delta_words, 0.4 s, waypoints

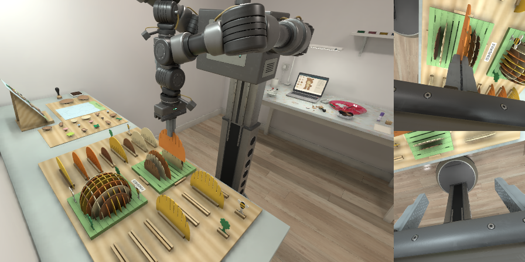R -113 208 858, 0 100 0, -73 0 69, 110. L -77 390 651, 0 100 0, -69 0 -73, 1. Base. Camera 613, 3 50 87, 100 -5 0

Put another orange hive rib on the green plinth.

R right 0 L left 18 down 71 away 51 tipaway 0 close 1 B500500500
